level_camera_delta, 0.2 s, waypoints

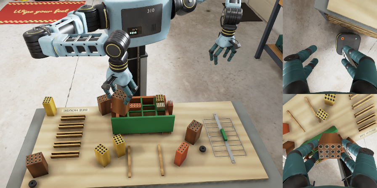R -77 575 626, -2 100 6, -91 -5 42, 50, tips 19 -33 131, 19 33 131, -19 33 131, -19 -33 131. L 395 643 971, 0 100 0, -93 0 -36, 59, tips 19 38 131, 19 -38 131, -19 -38 131, -19 38 131. Base. Camera 1681, 0 67 74, 100 0 0

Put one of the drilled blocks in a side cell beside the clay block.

R547522537502453500485t500505500i500491498m500492499r500508499 L500500500500500500501t500500500i500499500m500499500r500500500 B500500500
